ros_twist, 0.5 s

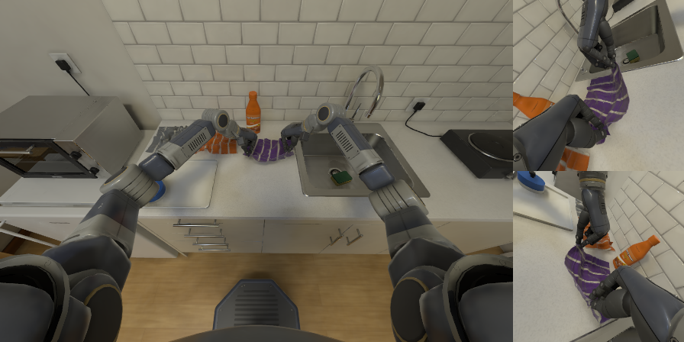R 639 -135 1024, 0 0 -100, 63 78 0, 0, tips 14 40 125, 25 49 125, 5 50 125, -10 43 56, -22 42 51. L 641 32 1004, 0 0 -100, -62 79 0, 0, tips 15 -40 125, 16 -53 126, 6 -45 63, -10 -43 56, -22 -42 51. Base. Head 0 52. Camera 111 -1 1540, 62 0 -79, 0 -100 0

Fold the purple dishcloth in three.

right_twist: {linear: {x: 0.001, y: 0.015, z: 0.053}, angular: {x: 0.00, y: 0.00, z: 0.00}}
right_gripper: {position: 0.000}
right_thumb: {thumb_x: 0.000, thumb_y: 0.000, thumb_z: 0.000}
right_index: {index_x: 0.000, index_y: 0.000, index_z: 0.000}
right_middle: {middle_x: 0.000, middle_y: 0.000, middle_z: 0.000}
right_ring: {ring_x: 0.000, ring_y: 0.000, ring_z: 0.000}
right_little: {little_x: 0.000, little_y: 0.000, little_z: 0.000}
left_twist: {linear: {x: 0.000, y: 0.037, z: 0.085}, angular: {x: 0.00, y: 0.00, z: 0.00}}
left_gripper: {position: 0.000}
left_thumb: {thumb_x: 0.000, thumb_y: 0.000, thumb_z: 0.000}
left_index: {index_x: 0.000, index_y: 0.000, index_z: 0.000}
left_middle: {middle_x: 0.000, middle_y: 0.000, middle_z: 0.000}
left_ring: {ring_x: 0.000, ring_y: 0.000, ring_z: 0.000}
left_little: {little_x: 0.000, little_y: 0.000, little_z: 0.000}
cmd_vel: {linear: {x: 0.000, y: 0.000}, angular: {z: 0.000}}
head: {pan: 0.00, tilt: 0.00}
